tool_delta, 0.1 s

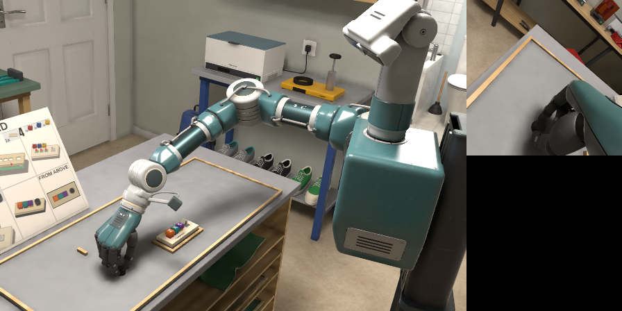R -199 737 887, 0 100 -2, -55 -1 -83, 7, tips 15 28 124, 16 58 125, 6 44 71, -10 40 62, -21 40 56. Base. Camera 762, 4 43 90, 100 -8 0

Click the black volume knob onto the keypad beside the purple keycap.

R500500500500500500493t501509498i501491497m500500498r500500497l500500499 B500500500
